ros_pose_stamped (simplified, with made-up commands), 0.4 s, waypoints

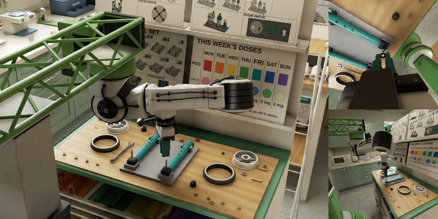R 562 -67 137, 0 -1 -100, -77 -64 1, 15. Base. Camera -693 -661 1059, 80 38 -47, 43 -90 1
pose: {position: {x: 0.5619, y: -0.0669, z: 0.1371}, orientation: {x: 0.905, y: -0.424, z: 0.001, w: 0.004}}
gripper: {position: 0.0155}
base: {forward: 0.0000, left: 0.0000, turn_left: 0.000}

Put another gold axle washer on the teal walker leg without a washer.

pose: {position: {x: 0.5616, y: -0.0665, z: 0.1240}, orientation: {x: 0.906, y: -0.424, z: 0.000, w: 0.003}}
gripper: {position: 0.0000}
base: {forward: 0.0001, left: 0.0000, turn_left: 0.000}
